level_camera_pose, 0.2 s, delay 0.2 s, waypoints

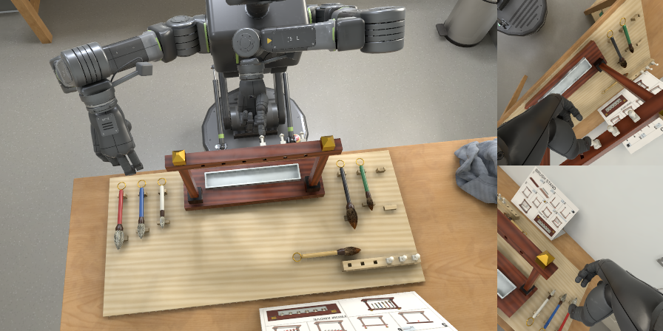R -269 767 370, 0 100 1, 28 1 -96, 40, tips 15 19 124, 24 75 125, 6 74 125, -10 40 66, -21 39 59. L 19 831 456, 5 5 -100, -4 -100 -5, 20, tips 15 -22 124, 15 -71 125, 7 -43 74, -10 -40 66, -22 -39 59. Base. Camera 1090, -1 91 41, 100 2 0
R433692343500600501528501404040t500500500i500500500m500500500r500500500l500500500 L505708364505505400496400495020t500500500i500500500m500500500r500500500l500500500 B500500500

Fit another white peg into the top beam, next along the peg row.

Ri500499500l499501500 L505708367505509401496401490020t499500501
